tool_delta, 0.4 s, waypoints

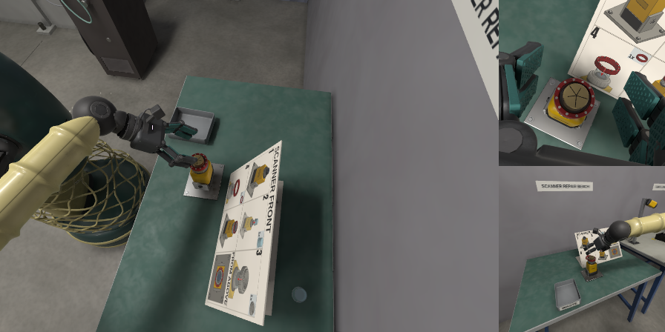R -159 590 353, 74 67 7, 9 0 -100, 82. Camera 813, 1 89 45, 100 -2 0

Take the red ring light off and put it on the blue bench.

R502509504499500500500
